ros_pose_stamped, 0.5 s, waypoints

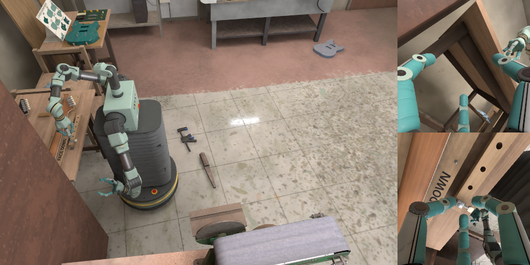R 386 106 936, 0 -1 -100, -100 -3 0, 32, tips 0 -24 146, 21 12 147, -21 12 147. L 225 321 629, 82 -1 57, -57 -6 82, 104, tips 0 60 146, 52 -30 147, -52 -30 147. Base. Camera -398 1419 2339, -4 -66 -75, -100 9 -3
right_pose: {position: {x: 0.3861, y: 0.1064, z: 0.9359}, orientation: {x: 0.718, y: -0.696, z: 0.004, w: 0.002}}
right_gripper: {position: 0.0323}
right_thumb: {thumb_x: 0.0000, thumb_y: -0.0237, thumb_z: 0.1462}
right_index: {index_x: 0.0210, index_y: 0.0119, index_z: 0.1466}
right_middle: {middle_x: -0.0212, middle_y: 0.0123, middle_z: 0.1467}
left_pose: {position: {x: 0.2253, y: 0.3211, z: 0.6287}, orientation: {x: 0.343, y: 0.315, z: 0.642, w: 0.608}}
left_gripper: {position: 0.1038}
left_thumb: {thumb_x: 0.0000, thumb_y: 0.0600, thumb_z: 0.1465}
left_index: {index_x: 0.0519, index_y: -0.0300, index_z: 0.1466}
left_middle: {middle_x: -0.0517, middle_y: -0.0299, middle_z: 0.1466}
base: {forward: 0.0000, left: 0.0000, turn_left: 0.000}

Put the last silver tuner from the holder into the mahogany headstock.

right_pose: {position: {x: 0.3806, y: 0.1279, z: 0.8949}, orientation: {x: 0.709, y: -0.705, z: 0.001, w: 0.001}}
right_thumb: {thumb_x: 0.0000, thumb_y: -0.0230, thumb_z: 0.1462}
right_index: {index_x: 0.0203, index_y: 0.0118, index_z: 0.1467}
right_middle: {middle_x: -0.0213, middle_y: 0.0124, middle_z: 0.1467}
left_pose: {position: {x: 0.2254, y: 0.3210, z: 0.6287}, orientation: {x: 0.344, y: 0.316, z: 0.642, w: 0.608}}
left_gripper: {position: 0.1045}
left_thumb: {thumb_x: 0.0000, thumb_y: 0.0598, thumb_z: 0.1465}
left_index: {index_x: 0.0522, index_y: -0.0301, index_z: 0.1466}
left_middle: {middle_x: -0.0520, middle_y: -0.0300, middle_z: 0.1466}
base: {forward: 0.0001, left: 0.0001, turn_left: 0.000}
